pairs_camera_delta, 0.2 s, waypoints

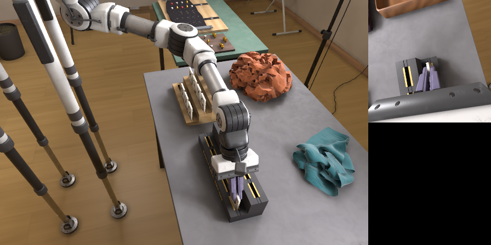R 141 197 684, 11 93 35, -97 18 -16, 5. Base. Camera 710, 0 -69 -72

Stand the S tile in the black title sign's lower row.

position x=+0 y=+1 z=+1 rotation rx=+0.6 ry=+0.0 rz=+0.0 grip=+12 | base forward=+0 left=+0 turn_left=+0.0
